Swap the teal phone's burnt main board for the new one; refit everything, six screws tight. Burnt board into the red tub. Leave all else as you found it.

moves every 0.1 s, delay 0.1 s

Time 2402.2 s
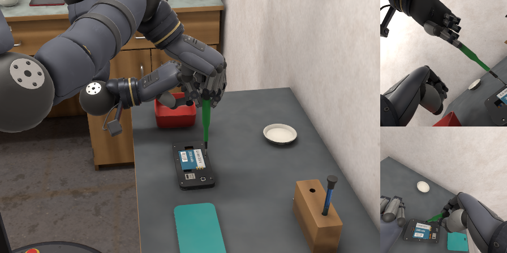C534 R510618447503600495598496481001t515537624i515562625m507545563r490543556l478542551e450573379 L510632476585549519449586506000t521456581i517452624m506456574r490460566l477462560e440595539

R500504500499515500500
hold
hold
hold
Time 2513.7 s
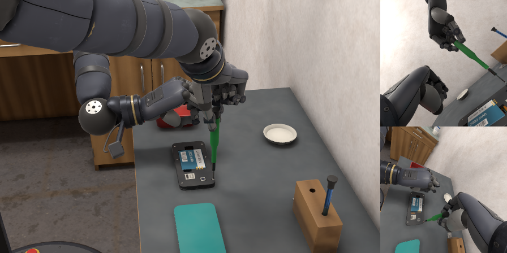C534 R513616429507600496539500592002t516536625i516562625m507545563r490543556l478542551e454533355 L513632458585549519449586506000t521456581i517452624m506456574r490460566l477462560e442594521

R500500501
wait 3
R500500501
hold
R499501502
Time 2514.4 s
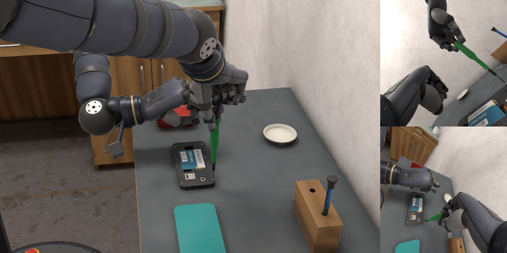C534 R513616429507600496539500592002t516536625i516562625m507545563r490543556l478542551e455533355 L513632458585549519449586506000t521456581i517452624m506456574r490460566l477462560e442594521

R499501502
hold
R500500500
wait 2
R500500500
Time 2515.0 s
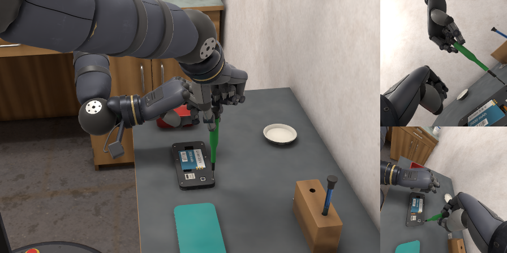C534 R513617430507600496539500592002t516536625i516562625m507545563r490543556l478542551e455534355 L513632458585549519449586506000t521456581i517452624m506456574r490460566l477462560e442594521

Rt500509497i501491497
hold
hold
hold
hold
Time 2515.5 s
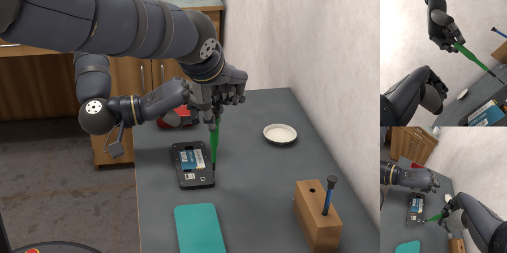C534 R513617429507600496539500592002t515536624i515562625m507545563r490543556l478542551e455534355 L513632458585549519449586506000t521456581i517452624m506456574r490460566l477462560e442594521

R500501500
hold
hold
R501500500
hold
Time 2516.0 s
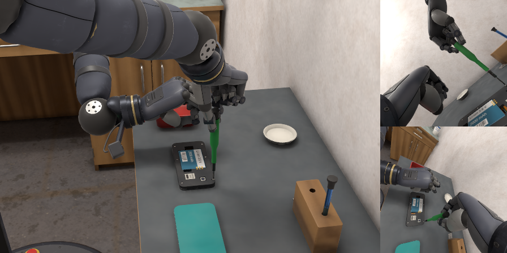C534 R513617429507600496539500592002t515536624i515562625m507545563r490543556l478542551e455534355 L513632458585549519449586506000t521456581i517452624m506456574r490460566l477462560e442594521

hold
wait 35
R501500500
hold
R501500500
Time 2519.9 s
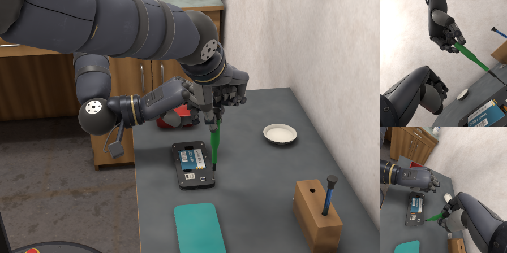C534 R514617429507600496539500592002t515536624i515562625m507545563r490543556l478542551e455534355 L513632458585549519449586506000t521456581i517452624m506456574r490460566l477462560e442594521

R501500500
R502500500
hold
R502500500
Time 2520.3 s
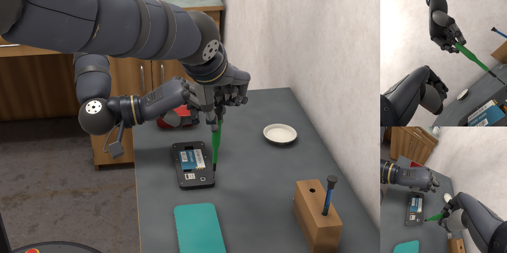C534 R514617429507600496539500592002t515536624i515562625m507545563r490543556l478542551e455534356 L513632458585549519449586506000t521456581i517452624m506456574r490460566l477462560e442594521

R502500500
R503500500
hold
R501500500
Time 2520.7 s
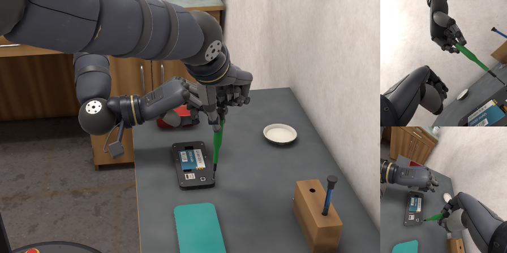C534 R515617429507600496539500592002t515536624i515562625m507545563r490543556l478542551e456534356 L513632458585549519449586506000t521456581i517452624m506456574r490460566l477462560e442594521

hold
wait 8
R501499500
hold
hold
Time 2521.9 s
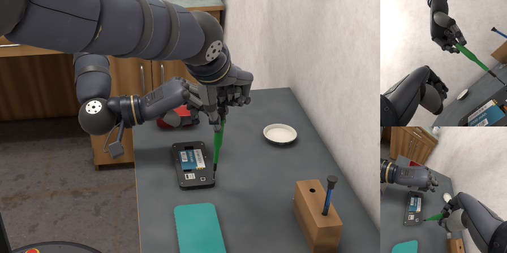C534 R516617429507600496539500592002t515536624i515562625m507545563r490543556l478542551e456534356 L513632458585549519449586506000t521456581i517452624m506456574r490460566l477462560e442594521

hold
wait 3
R500499500
R500497500
R500496500
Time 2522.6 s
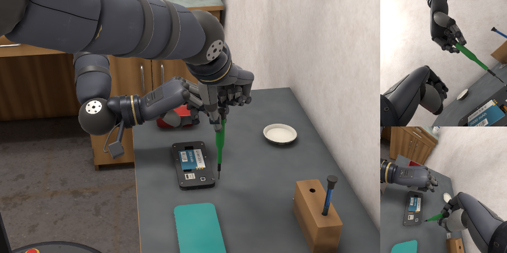C534 R516617429507600496539500592002t515536624i515562625m507545563r490543556l478542551e456534356 L513632458585549519449586506000t521456581i517452624m506456574r490460566l477462560e442594521

R499497500
R499498500
R500499500
hold
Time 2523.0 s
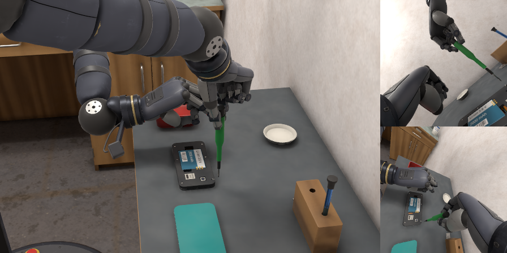C534 R515616429507600496539500592002t515536624i515562625m507545563r490543556l478542551e455534356 L513632458585549519449586506000t521456581i517452624m506456574r490460566l477462560e442594521

hold
R499500500
R497500501
R495500501
R494500501
